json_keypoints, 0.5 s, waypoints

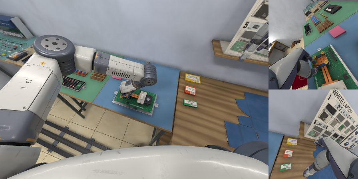R 410 -450 366, 0 0 -100, 62 -79 0, 96, tips 15 -12 123, 21 106 124, 4 106 125, -13 107 122, -28 104 102. L 457 1 79, 0 -1 -100, -32 -95 0, 4, tips 15 -32 124, 16 -59 125, 7 -44 66, -10 -42 59, -22 -41 53. Base. Head -5 54. Camera 123 -6 574, 59 -5 -81, -9 -100 0
{"right": {"points": [410.0, -449.9, 486.4, 374.3, -404.1, 366.5, 446.0, -495.3, 366.4], "thumb": [15.0, -12.0, 123.1], "index": [21.1, 105.6, 124.2], "middle": [4.0, 106.3, 125.3], "ring": [-12.5, 106.7, 121.6], "little": [-28.1, 104.4, 102.2]}, "left": {"points": [456.7, 1.2, 199.1, 453.0, -10.9, 79.1, 460.7, 12.1, 79.0], "thumb": [15.1, -32.2, 123.9], "index": [15.7, -58.6, 125.4], "middle": [6.8, -44.1, 66.1], "ring": [-10.3, -42.3, 59.0], "little": [-21.5, -41.0, 53.1]}, "base": [0.0, 0.0, 0.000], "head": [-0.089, 0.941]}

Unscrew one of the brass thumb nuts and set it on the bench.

{"right": {"points": [410.2, -449.9, 486.4, 374.5, -404.2, 366.4, 446.1, -495.4, 366.4]}, "left": {"points": [463.5, 31.2, 203.4, 456.2, 23.7, 83.4, 470.6, 37.7, 83.3], "thumb": [15.7, -36.2, 123.0], "index": [16.2, -54.3, 124.2], "middle": [6.8, -44.1, 66.3], "ring": [-10.4, -42.3, 59.2], "little": [-21.0, -41.0, 53.1]}, "base": [-0.1, -0.1, 0.000]}
